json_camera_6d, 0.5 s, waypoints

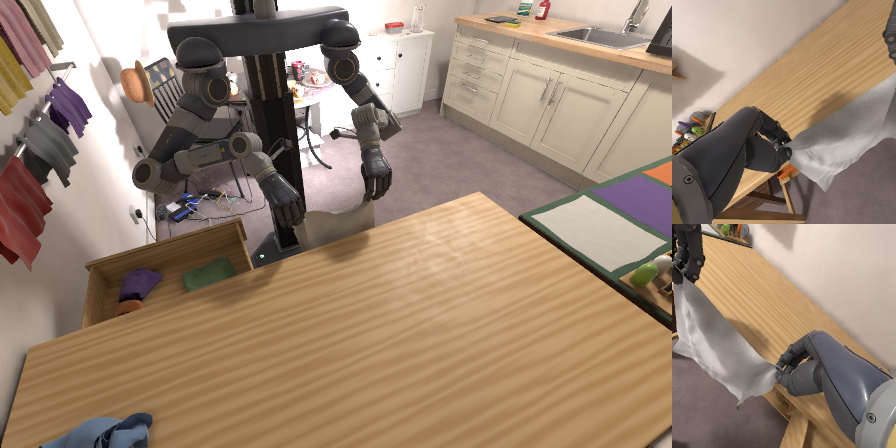R -112 -15 879, 20 77 60, 64 36 -68, 0, tips 16 44 122, 21 56 125, 4 54 124, -13 51 122, -28 53 109. L 102 -85 948, -1 86 52, -28 -50 82, 0, tips 14 -43 123, 21 -55 125, 4 -54 124, -13 -50 122, -28 -52 110. Base. Camera 1449, -3 -74 -67
{"right": {"position": [-0.112, -0.015, 0.879], "rotation": [0.743, -0.523, 0.418, 0.637, 0.362, -0.680], "gripper": 0.000, "thumb": [0.016, 0.044, 0.122], "index": [0.021, 0.056, 0.125], "middle": [0.004, 0.054, 0.124], "ring": [-0.013, 0.051, 0.122], "little": [-0.028, 0.053, 0.109]}, "left": {"position": [0.102, -0.085, 0.948], "rotation": [-0.959, 0.137, -0.247, -0.282, -0.499, 0.820], "gripper": 0.000, "thumb": [0.014, -0.043, 0.123], "index": [0.021, -0.055, 0.125], "middle": [0.004, -0.054, 0.124], "ring": [-0.013, -0.050, 0.122], "little": [-0.028, -0.052, 0.110]}, "base": [0.000, 0.000, 0.000]}

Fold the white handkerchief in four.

{"right": {"position": [-0.104, 0.005, 0.873], "rotation": [0.740, -0.524, 0.421, 0.629, 0.318, -0.709], "gripper": 0.000, "thumb": [0.016, 0.049, 0.121], "index": [0.020, 0.051, 0.124], "middle": [0.004, 0.054, 0.124], "ring": [-0.013, 0.051, 0.122], "little": [-0.028, 0.053, 0.109]}, "left": {"position": [0.110, -0.066, 0.942], "rotation": [-0.961, 0.139, -0.239, -0.276, -0.455, 0.846], "gripper": 0.000, "thumb": [0.016, -0.048, 0.121], "index": [0.020, -0.050, 0.123], "middle": [0.004, -0.053, 0.124], "ring": [-0.013, -0.050, 0.122], "little": [-0.028, -0.052, 0.110]}, "base": [0.000, 0.000, 0.000]}
